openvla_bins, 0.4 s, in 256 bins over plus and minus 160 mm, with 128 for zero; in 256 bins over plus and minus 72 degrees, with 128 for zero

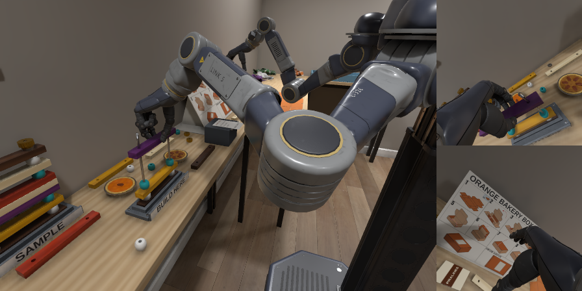R 76 -356 1077, -10 86 50, -91 -28 31, 96, tips 15 -12 123, 21 106 124, 4 106 125, -13 107 122, -28 104 102. L -156 -25 577, -8 89 45, 95 21 -23, 18, tips 13 -31 124, 24 -63 125, 5 -64 125, -11 -43 56, -21 -38 54. Base. Camera 412, 2 -90 -44

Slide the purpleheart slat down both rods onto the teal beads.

128 128 128 128 128 128 255 128 128 128 128 128 128 128 128 128 128 128 128 128 128 128 128 165 147 128 128 128 8 128 128 128 128 128 128 128 128 128 128 128 128 128 128 128 128 128 128
